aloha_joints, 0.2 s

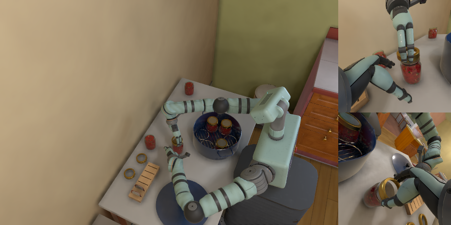R joints 97 6 -52 24 145 -120 -53, 547 64 954, 0 0 -100, -68 74 0, 58, tips 13 5 105, 17 75 106, 3 75 105. L joints 67 70 -69 108 83 -27 55, 534 128 915, -7 -55 -83, -94 31 -13, 81, tips 13 11 103, 18 -88 105, 4 -90 105. Torso joints 218. Base. Camera 105 937 2345, 32 -57 -76, -90 -44 -4
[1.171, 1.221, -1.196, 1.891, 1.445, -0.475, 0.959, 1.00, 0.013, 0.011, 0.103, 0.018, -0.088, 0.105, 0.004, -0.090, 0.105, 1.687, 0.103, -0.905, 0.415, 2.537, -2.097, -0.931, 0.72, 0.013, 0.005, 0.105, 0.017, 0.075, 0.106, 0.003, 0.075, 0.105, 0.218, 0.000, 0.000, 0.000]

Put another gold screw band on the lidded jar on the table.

[0.999, 1.122, -1.080, 1.854, 1.212, -0.367, 1.287, 1.00, 0.013, 0.011, 0.104, 0.018, -0.089, 0.105, 0.003, -0.090, 0.106, 1.686, 0.105, -0.905, 0.416, 2.537, -2.096, -0.930, 0.54, 0.014, 0.029, 0.102, 0.016, 0.059, 0.105, 0.003, 0.066, 0.104, 0.218, 0.000, 0.000, 0.000]
